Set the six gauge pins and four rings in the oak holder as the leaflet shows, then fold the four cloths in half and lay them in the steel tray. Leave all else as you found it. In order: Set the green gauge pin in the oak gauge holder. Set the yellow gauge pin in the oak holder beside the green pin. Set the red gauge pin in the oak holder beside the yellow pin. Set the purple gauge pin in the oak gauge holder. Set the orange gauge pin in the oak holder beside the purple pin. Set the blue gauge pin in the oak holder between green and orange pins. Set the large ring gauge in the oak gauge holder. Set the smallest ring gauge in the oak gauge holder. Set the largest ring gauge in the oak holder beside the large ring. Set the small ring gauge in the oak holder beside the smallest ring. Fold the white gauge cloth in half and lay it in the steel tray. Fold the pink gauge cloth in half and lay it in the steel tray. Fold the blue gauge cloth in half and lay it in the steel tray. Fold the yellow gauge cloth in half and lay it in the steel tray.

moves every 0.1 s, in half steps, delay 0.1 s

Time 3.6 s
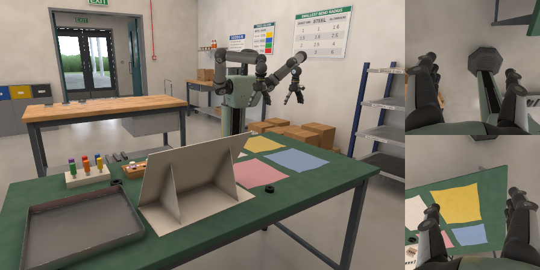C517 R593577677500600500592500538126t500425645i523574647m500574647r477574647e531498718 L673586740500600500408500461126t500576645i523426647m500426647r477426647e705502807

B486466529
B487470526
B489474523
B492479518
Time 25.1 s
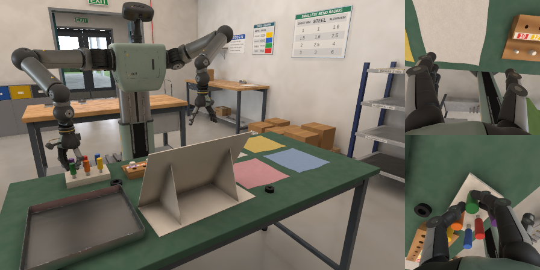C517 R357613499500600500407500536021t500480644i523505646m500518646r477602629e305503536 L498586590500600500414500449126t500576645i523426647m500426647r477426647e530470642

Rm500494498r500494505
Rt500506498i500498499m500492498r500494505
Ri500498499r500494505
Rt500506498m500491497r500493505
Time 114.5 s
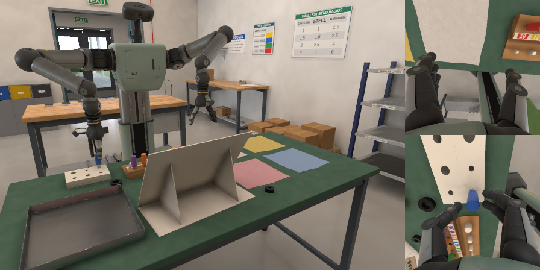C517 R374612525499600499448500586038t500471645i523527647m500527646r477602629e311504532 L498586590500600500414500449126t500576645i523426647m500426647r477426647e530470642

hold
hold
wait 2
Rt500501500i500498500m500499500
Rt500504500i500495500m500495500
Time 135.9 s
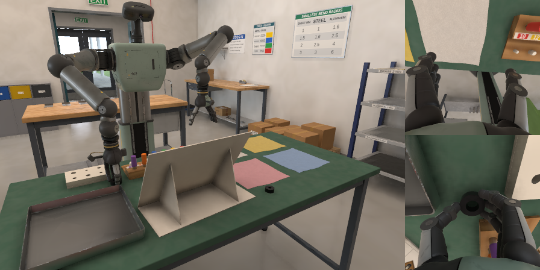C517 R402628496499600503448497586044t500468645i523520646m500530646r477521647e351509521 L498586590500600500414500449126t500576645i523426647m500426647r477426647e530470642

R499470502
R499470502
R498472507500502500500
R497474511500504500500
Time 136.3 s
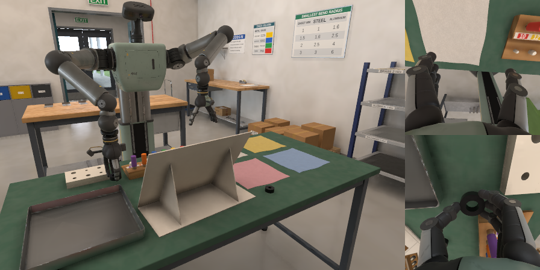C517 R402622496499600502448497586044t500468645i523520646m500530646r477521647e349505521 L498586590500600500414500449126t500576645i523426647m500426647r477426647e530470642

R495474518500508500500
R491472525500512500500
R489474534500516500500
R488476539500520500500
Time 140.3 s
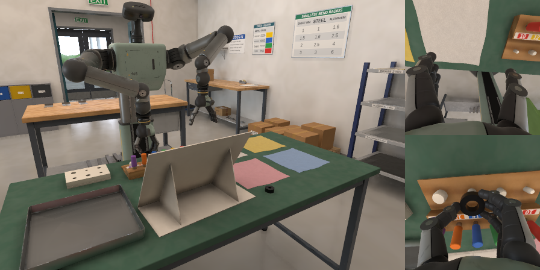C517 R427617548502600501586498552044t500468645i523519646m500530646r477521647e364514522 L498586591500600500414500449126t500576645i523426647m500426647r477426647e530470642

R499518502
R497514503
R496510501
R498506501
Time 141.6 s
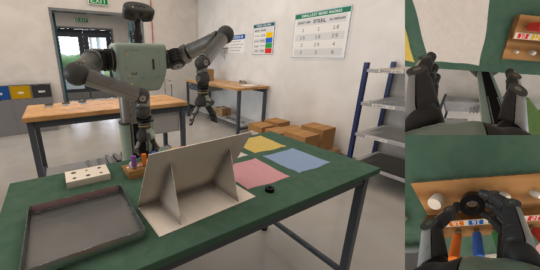C517 R427622548502600501586498552044t500468645i523519646m500530646r477521647e365517523 L498586591500600500414500449126t500576645i523426647m500426647r477426647e530470642

R499502502
R499502502
R499504502
R498506501
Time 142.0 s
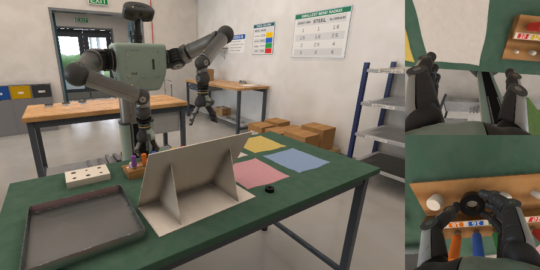C517 R427623548502600501586498552044t500468645i523519646m500530646r477521647e365518523 L498586591500600500414500449126t500576645i523426647m500426647r477426647e530470642

R498506501i500496499m500495499r500494498
R498506501
R498506501
R498508501
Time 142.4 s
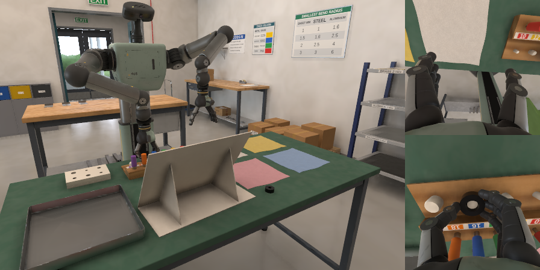C517 R427625548502600501586498552044t500468645i523520647m500530646r477521647e365519523 L498586591500600500414500449126t500576645i523426647m500426647r477426647e530470642

R498510501
R498510501
R498508501
R498506501
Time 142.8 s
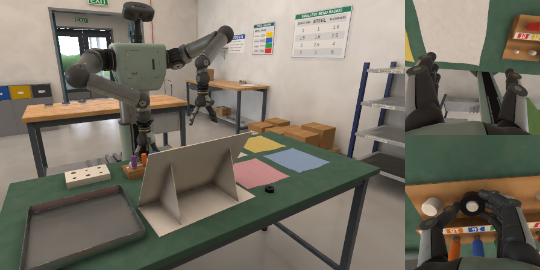C517 R427627548502600501586498552044t500468645i523520647m500530646r477521646e365521524 L499586591500600500414500449126t500576645i523426647m500426647r477426647e530470642

hold
R498500501
hold
hold
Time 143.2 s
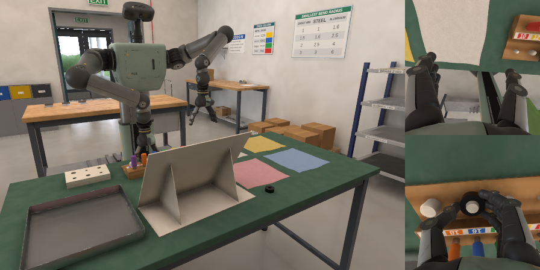C517 R427628548502600501586498552044t500468645i523520647m500530646r477521646e365521524 L498586591500600500414500449126t500576645i523426647m500426647r477426647e530470642

R498500501t500508498i500497499m500496499r500495498
Rt500503500i500499500m500499500r500498500
Rt500499500i500501500m500501500r500501500
hold
Rt500499500i500501500m500501500r500501500
Rt500499500i500501500m500501500r500501500
Rt500497500i500504500m500503500r500503500
Rt500492500i500510500m500506500r500510500
Ri500516499m500507500r500514500
R499498502t500495500m500504500r500511500
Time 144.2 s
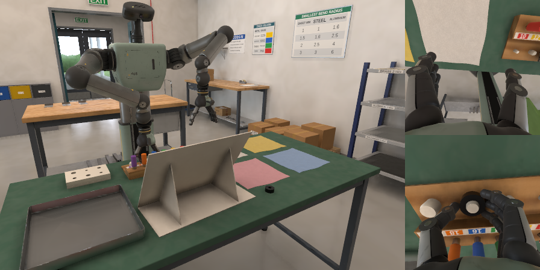C517 R427628548502600501586498552052t500464645i523525647m500534647r477526647e365521524 L498586591500600500414500449126t500576645i523426647m500426647r477426647e530470642

Rt500499500i500507500m500501500
Rt500501500m500499500r500502500
Rt500502500
hold
Rt500501500m500499500
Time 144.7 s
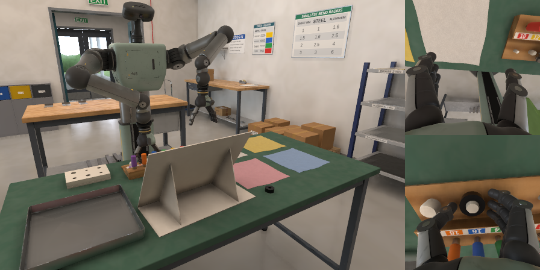C517 R427628548502600501586498552058t500461645i523537647m500537647r477536647e365521524 L498586591500600500414500449126t500576645i523426647m500426647r477426647e530470642

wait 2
R498494501m500501500r500501500
R498486501t500499500i500501500r500502500
R499478502
R499472502t500498500m500501500r500502500
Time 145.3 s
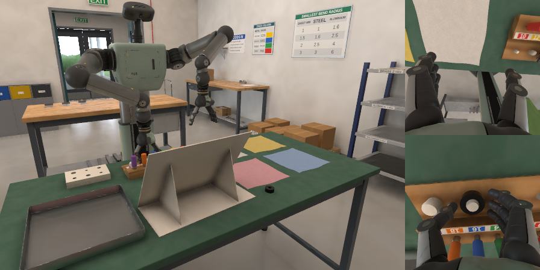C517 R427626548502600501586498552058t500461645i523537647m500537647r477537647e365521524 L498586591500600500414500449126t500576645i523426647m500426647r477426647e530470642

R498466501i500501500m500501500
R498464501i500502500m500502500e501472496
R491458496t500498500r500501500e495468495
R484452488r500502500
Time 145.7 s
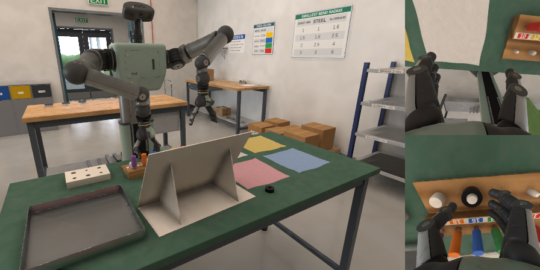C517 R427619548502600500586498552061t500460645i523539647m500539647r477538647e365516523 L498586591500600500414500449126t500576645i523426647m500426647r477426647e530470642

R474444480t500498500i500502500m500502500
R466440474501500502500
R460438470t500498500i500502500m500502500r500502500e457452495
R463444471e463440500
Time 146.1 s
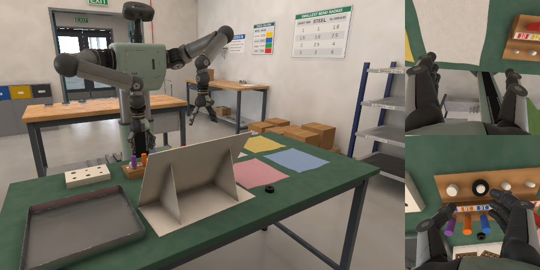C517 R421607543502600501586498552064t500458645i523540647m500540647r477540647e357508521 L498586591500600500414500449126t500576645i523426647m500426647r477426647e530470642

R471456477t500498500i500502500r500502500e471452502
R480472487i500501500m500501500
R490484494
hold
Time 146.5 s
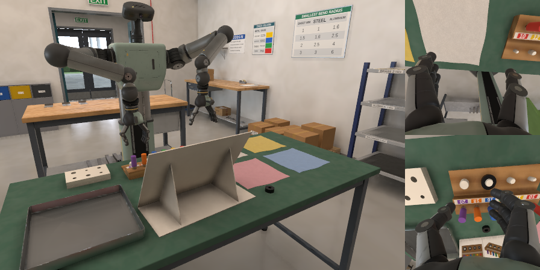C517 R415599539502600501586498551067t500457645i523542647m500541647r477542647e349499521 L498586591500600500414500449126t500576645i523426647m500426647r477426647e530470642

R500498500
hold
hold
B502504500
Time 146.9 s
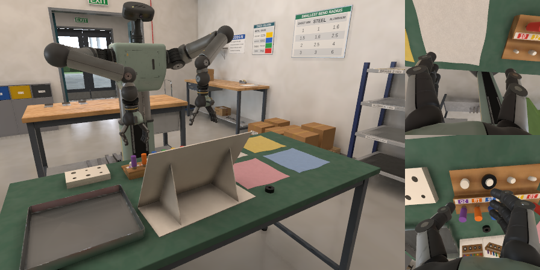C517 R415598538502600501586498551067t500457645i523542647m500541647r477542647e349499521 L498586590500600500414500449126t500576645i523426647m500426647r477426647e530470642

B506510501
B512518502
B516525503
R509500502499500502500 B520531503
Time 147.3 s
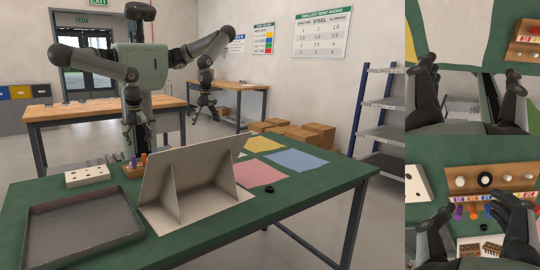C517 R421598538502600501586498552067t500457645i523542647m500541647r477542647e354499521 L504586591500600500414500448126t500576645i523426647m500426647r477426647e535470642

B524537504
B528543504
B530547504
B532551505
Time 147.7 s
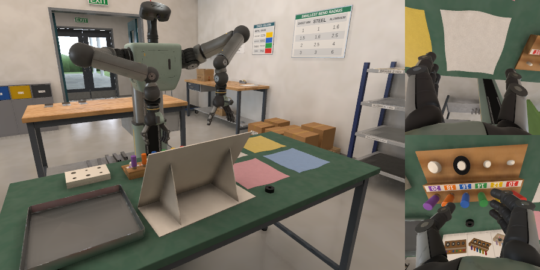C517 R444598538501600500585499553067t500457645i523542647m500541647r477542647e376499520 L526586591500600500415500447126t500576645i523426647m500426647r477426647e554470643

B534553506
B537557506
B537558506
B536557506
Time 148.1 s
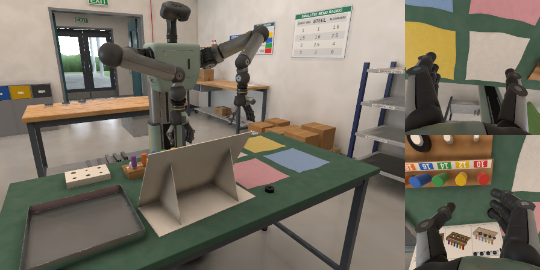C517 R475598538501600500584499554067t500457645i523542647m500541647r477542647e406499519 L556586593500600500416500446126t500576645i523426647m500426647r477426647e583470644

B537558506
B537557505
B535554505
B533551506
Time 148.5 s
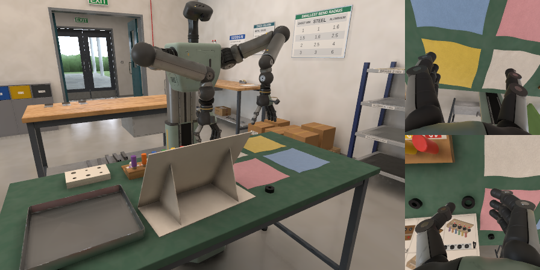C517 R507598538501600500583499556067t500457645i523542647m500541647r477542647e438498518 L587586595500600500417500444126t500576645i523426647m500426647r477426647e613470647

B530546505
B527543504
B524538503
B520532503
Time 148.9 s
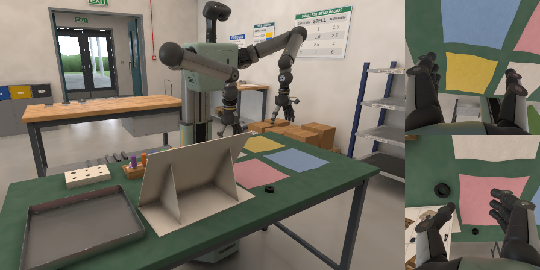C517 R533598539501600500582499557067t500457645i523542647m500541647r477542647e465498518 L612586597500600500418500443126t500576645i523426647m500426647r477426647e638470649

B516524503
B512518502
B507511501
hold
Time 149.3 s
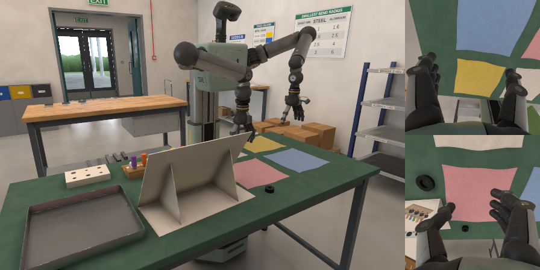C517 R546598540501600500582499557067t500457645i523542647m500541647r477542647e480498518 L625586598499600500418500443126t500576645i523426647m500426647r477426647e652470651

hold
hold
hold
hold
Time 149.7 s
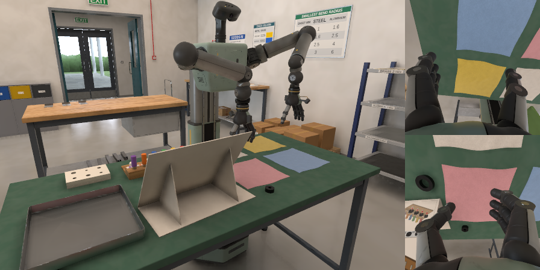C517 R545598540501600500582499557067t500457645i523542647m500541647r477542647e481498518 L624586598500600500418500443126t500576645i523426647m500426647r477426647e653470651

hold
hold
hold
hold
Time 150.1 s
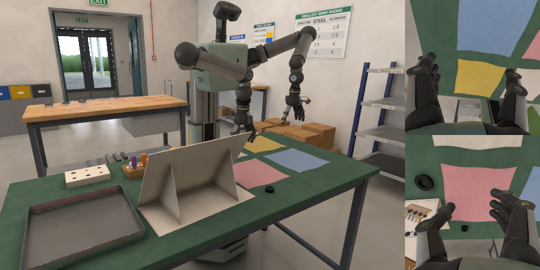C517 R546598540501600500582499558067t500457645i523542647m500541647r477542647e481499518 L625586598500600500418500443126t500576645i523426647m500426647r477426647e653470651

R499500498t500501500r500499500
R502500491i500499500m500499500
R506502484t500504500i500498500m500498500r500498500
R510504476t500501500i500499500m500499500
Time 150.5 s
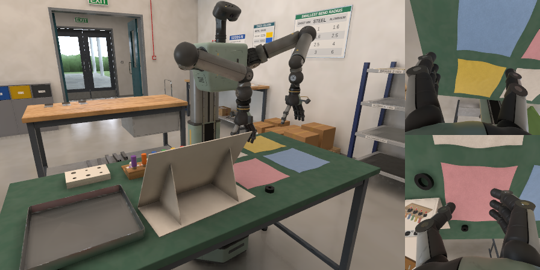C517 R546599538501600500582499557066t500457645i523541647m500541647r477541647e482499518 L625586598500600500418500443126t500576645i523426647m500426647r477426647e653470651

R512504470500502500500t500503500i500498500m500498500
R514506461t500506500i500496500m500496500r500496500
R517506456499502498500t500501500i500499500m500499500r500499500
R518508453499502498500t500504500i500498500m500498500r500497500
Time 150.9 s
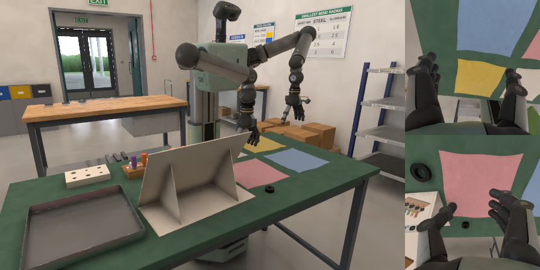C517 R550600530501600501582499557060t500461645i523539647m500538647r477539647e483499518 L625586598500600500418500443126t500576645i523426647m500426647r477426647e653470651

R520508447t500499500m500499500r500499500
R522508444500502500500t500501500i500499500m500499500r500499500
R525508441500504500500t500499500e527500501
R525510441t500501500i500499500m500499500r500499500e532500502
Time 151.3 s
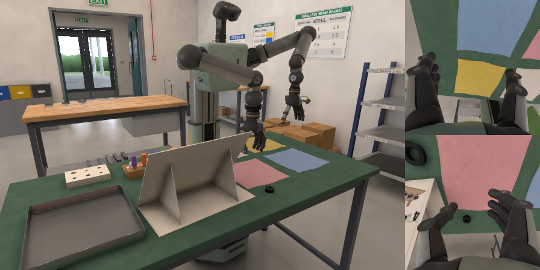C517 R554602518501600501583498555058t500462645i523538647m500538647r477538647e486501518 L625586598500600500418500443126t500576645i523426647m500426647r477426647e653470651

R525512439499502498500t500501500
R523516442499502498500i500498500m500498500r500498500
R521518442t500503500
R522520444498502499500t500506499i500497500m500497500r500497500
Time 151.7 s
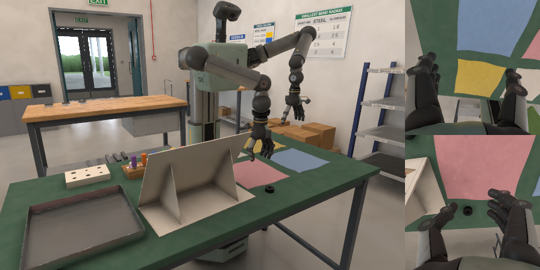C517 R560606505502600501584498554057t500462645i523537647m500537647r477537647e493502519 L625586598500600500418500443126t500576645i523426647m500426647r477426647e653470651

R522522444498504499500t500501500i500499500m500499500r500499500
R520522451t500504500i500497500m500497500r500497500
R517522456500502500500t500499500i500499500m500499500r500499500
R514520461i500498500m500498500r500498500
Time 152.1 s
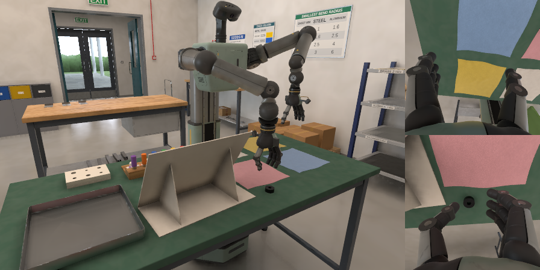C517 R566611491502600501585498552051t500466645i523534647m500534647r477534647e504508522 L625586598500600500418500443126t500576645i523426647m500426647r477426647e653470651

R512522468499502498500t500499500m500499500r500499500
R511520474t500501500i500498500m500498500r500498500
R505518482t500503500
R503516489t500501500m500499500r500499500
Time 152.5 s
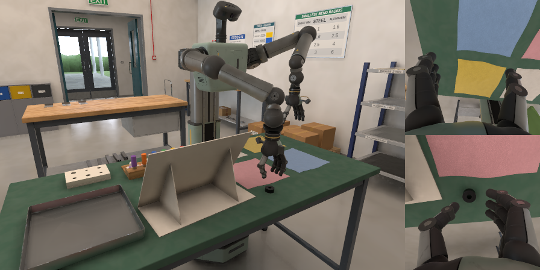C517 R568616485503600501586497551050t500465645i523533647m500533647r477533647e510511524 L625586598500600500418500443126t500576645i523426647m500426647r477426647e653470651

R499514496
R499512502
R497506503
R497504503
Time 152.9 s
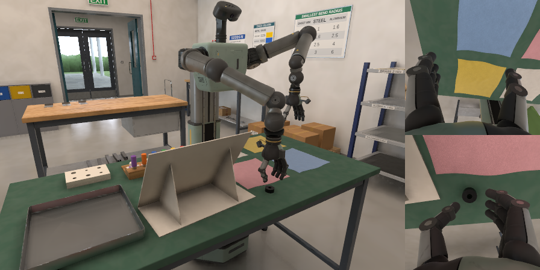C517 R569619484503600501586497551049t500466645i523533647m500533647r477533647e513514526 L625586598500600500418500443126t500576645i523426647m500426647r477426647e653470651

hold
hold
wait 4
R495498504
hold
